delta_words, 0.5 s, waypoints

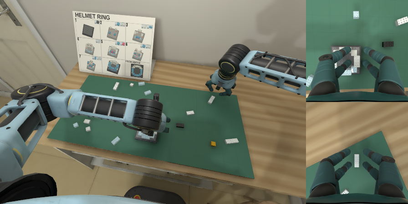R 295 470 424, 22 93 30, 81 1 -59, 27, tips 19 -22 131, 19 21 131, -19 22 131, -19 -22 131. L 11 498 258, 11 93 36, 98 -4 -19, 27, tips 19 22 131, 19 -21 131, -19 -22 131, -19 22 131. Base. Head 10 53. Camera 1354, 0 80 59, 100 0 0

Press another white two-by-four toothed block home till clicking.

R right 0 close 1i500500500m500500500r500500500 L right 24 up 3 near 5 ccw 1 tipleft 2 open 1t500500500i500500500m500500500r500500500 B500500500 E501500
